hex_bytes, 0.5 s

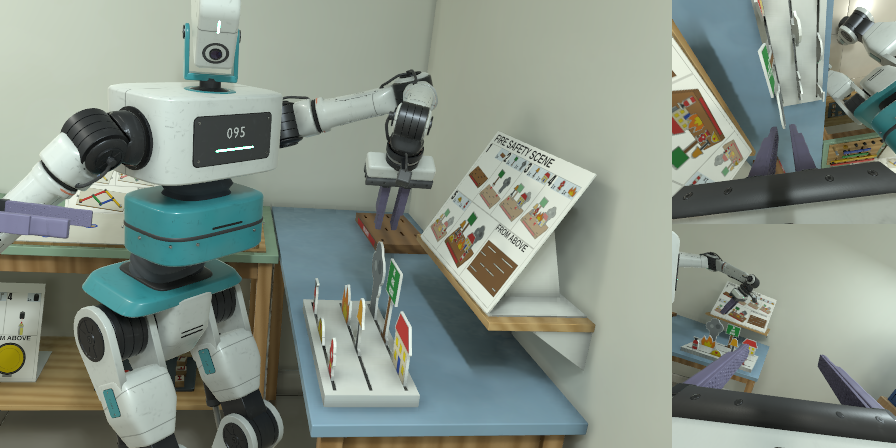R -336 295 855, 99 7 12, 14 -21 -97, 128. L 140 385 1294, -4 88 47, -100 0 -10, 22. Base. Camera 639, 3 29 96, 100 -9 0

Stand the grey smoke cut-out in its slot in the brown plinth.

8008008008008008000008637C19F47C08127ABD4F800800800
